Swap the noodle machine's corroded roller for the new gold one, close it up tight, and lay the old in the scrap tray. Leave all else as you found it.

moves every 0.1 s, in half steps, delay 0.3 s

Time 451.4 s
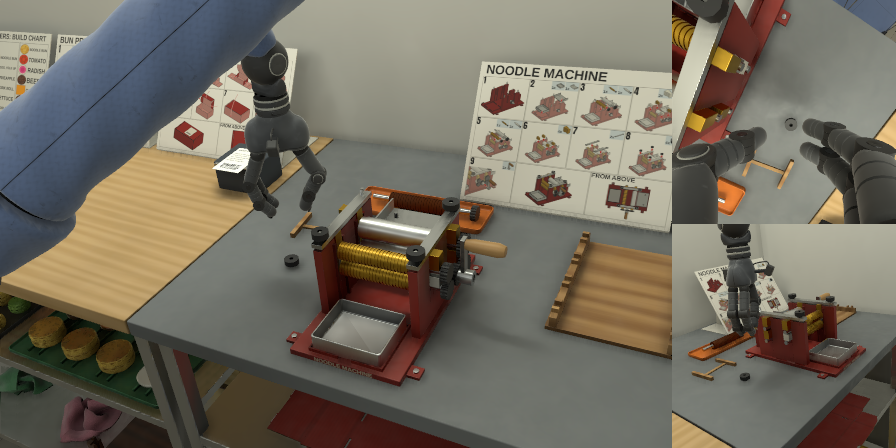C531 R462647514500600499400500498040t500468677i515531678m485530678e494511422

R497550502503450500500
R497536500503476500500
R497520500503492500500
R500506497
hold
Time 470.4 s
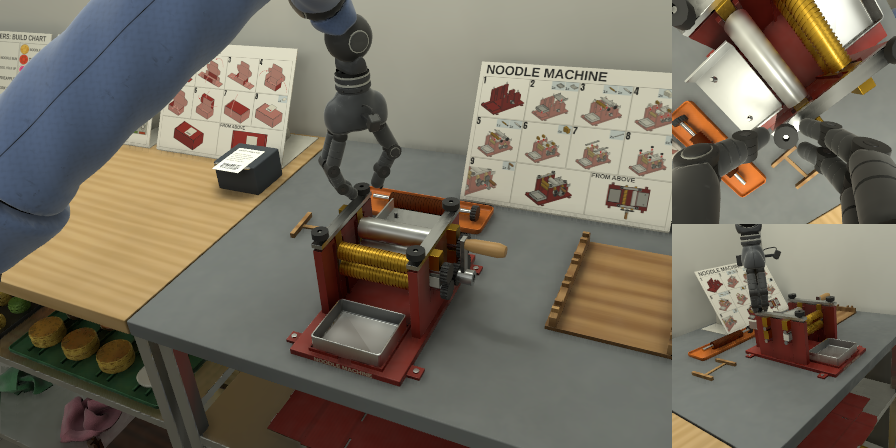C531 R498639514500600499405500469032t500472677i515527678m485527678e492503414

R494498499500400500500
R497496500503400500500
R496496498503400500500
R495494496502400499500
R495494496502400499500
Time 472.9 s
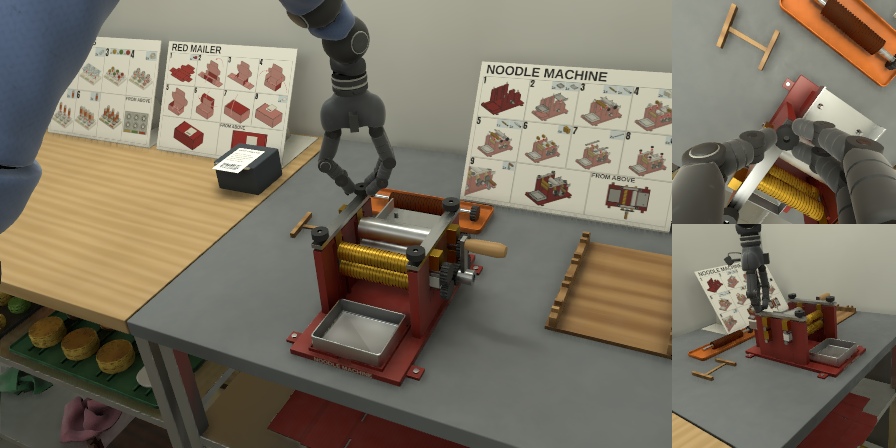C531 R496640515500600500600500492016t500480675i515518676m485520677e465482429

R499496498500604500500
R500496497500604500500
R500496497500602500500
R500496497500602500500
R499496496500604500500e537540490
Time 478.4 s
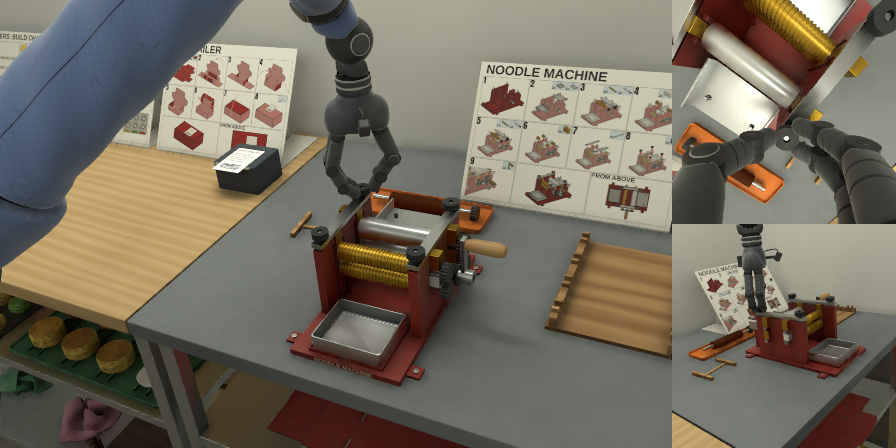C531 R498640514500600500400500501016t500480676i515518677m485519677e490502414

R495496496498594501500t500519492i500485494m500485494
R496496498498596501500
R496496498500596500500t500518493i500487495m500486495e523538501
R494496499500580500500t500517493i500488495m500486495
R496496498500542500500t500517493
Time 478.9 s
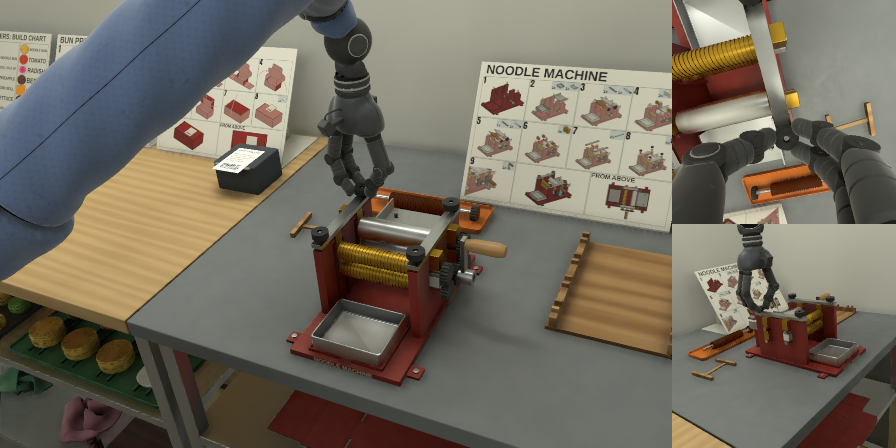C531 R497640513500600500437500578016t500480676i515518678m485519678e498511410

R500498500500514500500t500517493i500490496
Ri500492497
Rt500516493m500484494
R502496499500514500500
R500496500500542500500
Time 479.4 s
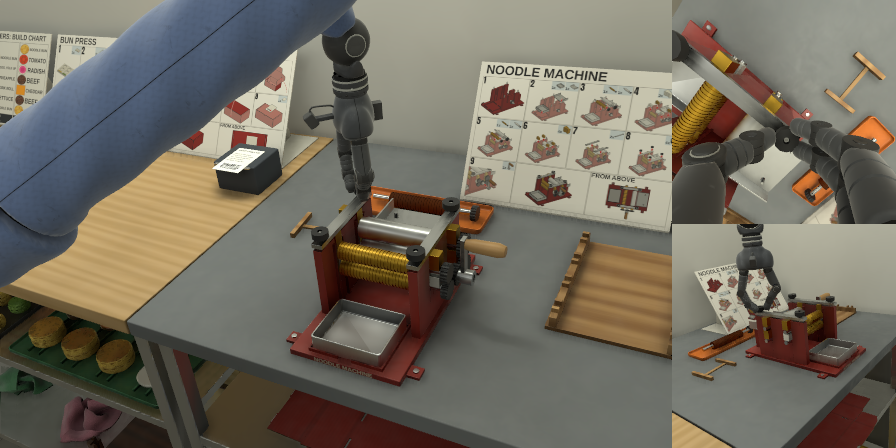C531 R497640513500600500485500599016t500480676i515516677m485521678e501517409

R500496500500552500500
R503496498500532500500t500517493m500481493
hold
hold
Rt500513495i500497499m500484495
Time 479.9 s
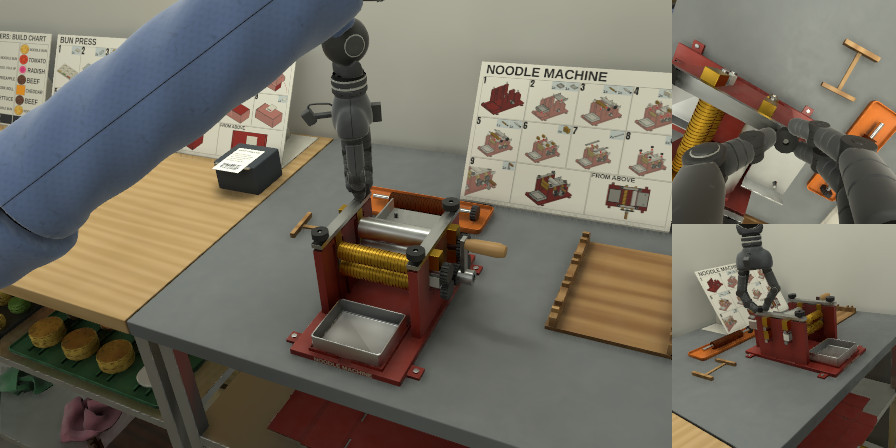C531 R496640514500600500508500600015t500480676i515513677m485523678e503519409

Rt500505498i500499499m500494498
Rt500499500i500501500m500501500
Rt500498500i500502500m500502500
Rt500497500i500503500m500502500
Rt500496500i500505500m500503500
Rt500494500i500513500m500505499
Ri500513500m500503499
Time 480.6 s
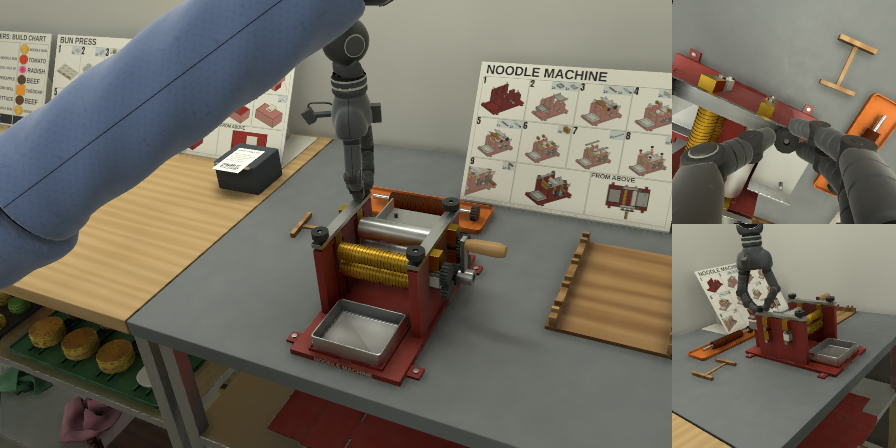C531 R496640513499600500512500599019t500478676i515515677m485526679e503520409

Rt500496501i500512501m500500499
Ri500504500m500499500
R494494499i500499500
R496472498i500497500
R496444495t500496500i500502501m500503501
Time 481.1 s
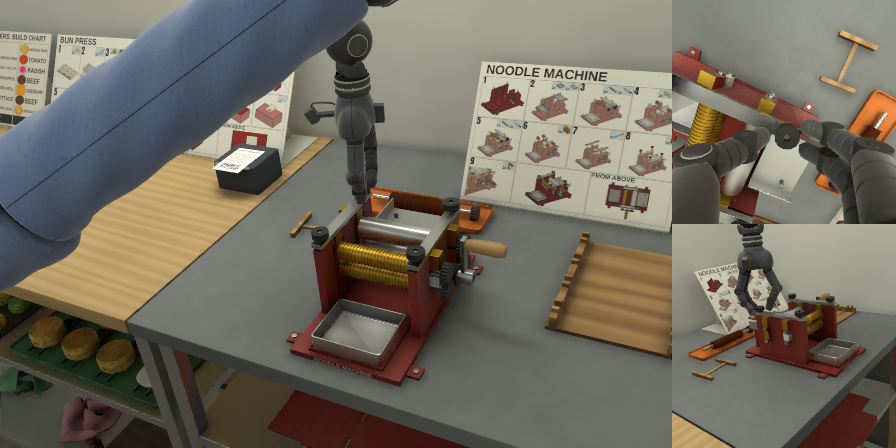C531 R497640513500600500513500599035t500472676i515530678m485529678e503520408

R489410488t500487499i500512500m500512500e478456484
R480388480t500479500i500520500m500520500e470440475
R478388476t500481500i500519500m500519500e455422475
R479406478e450424482
R486432483
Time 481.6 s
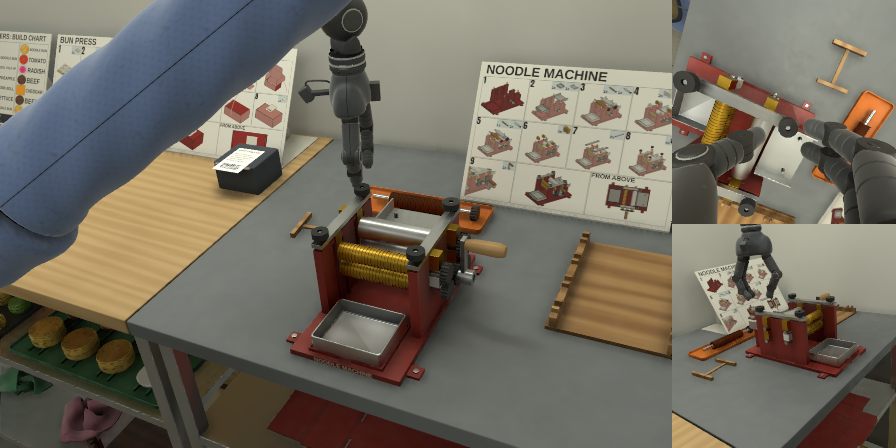C531 R496627512500600500513500599048t500463677i515535678m485535678e501514406

R490454490
R495476494
hold
hold
hold
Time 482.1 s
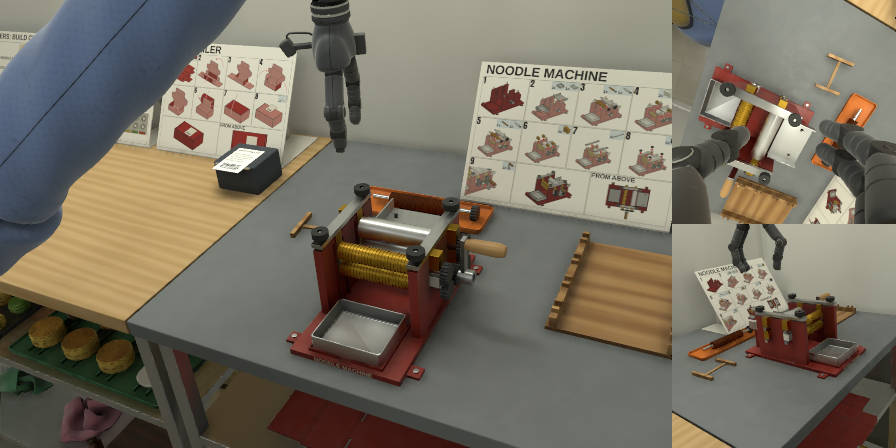C531 R492608508500600500513500599079t500448677i515550678m485550678e491499399

hold
hold
R498496497
hold
hold
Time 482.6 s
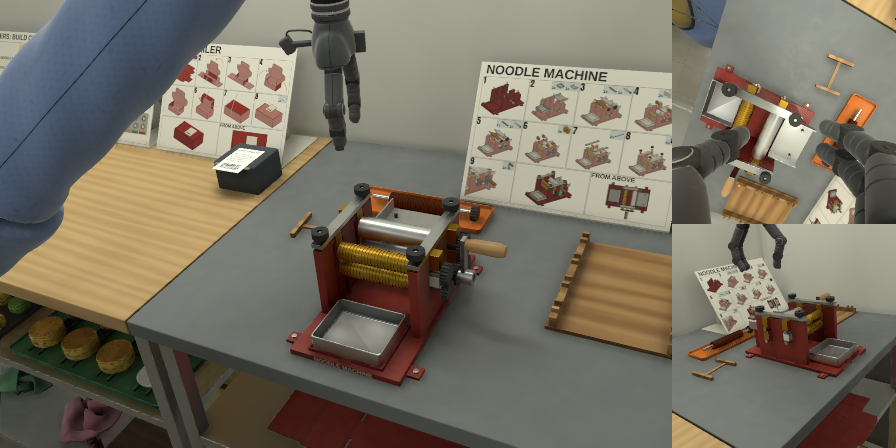C531 R492607508500600500513500599079t500448677i515550678m485550678e491498399

hold
hold
hold
hold
hold
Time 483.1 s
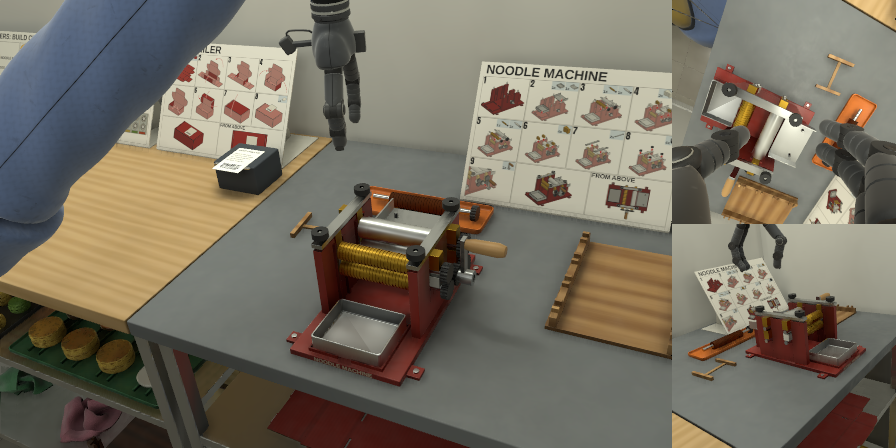C531 R492607508500600500513500599079t500448677i515550678m485550678e491498399

done
